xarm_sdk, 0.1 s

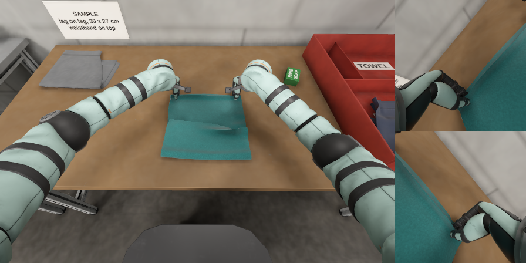R 665 -155 816, 0 0 -100, 100 7 0, 2, tips 13 27 105, 18 41 105, 3 43 106. L 668 87 817, 0 0 -100, -100 7 0, 1, tips 13 -29 105, 19 -42 106, 4 -43 106. Base. Head 0 49. Camera 142 0 1343, 55 0 -84, 0 -100 0
right.set_servo_cartesian([665.1, -155.3, 816.3, -179.9, -0.1, 94.0])
right.set_gripper_position(23)
right.move_thumb(13.2, 27.3, 105.2)
right.move_index(18.4, 40.8, 105.1)
right.move_middle(3.4, 43.4, 105.5)
left.set_servo_cartesian([668.4, 86.7, 816.6, -179.8, -0.2, -94.1])
left.set_gripper_position(8)
left.move_thumb(12.9, -29.0, 105.3)
left.move_index(18.8, -42.2, 105.6)
left.move_middle(4.0, -42.6, 106.0)
base.move(0.0, 0.0, 0.0)
head.move(0.1, 48.6)

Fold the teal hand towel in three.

right.set_servo_cartesian([665.3, -155.6, 814.1, -179.8, -0.1, 94.1])
right.set_gripper_position(0)
right.move_thumb(18.4, 69.3, 79.9)
right.move_index(13.4, 13.8, 88.1)
right.move_middle(4.2, 30.2, 97.0)
left.set_servo_cartesian([668.4, 87.1, 814.1, -179.9, -0.1, -94.1])
left.set_gripper_position(0)
left.move_thumb(18.5, -72.1, 79.4)
left.move_index(14.2, -14.5, 88.6)
left.move_middle(4.3, -28.1, 97.0)
base.move(0.0, -0.2, 0.0)
head.move(0.2, 48.5)
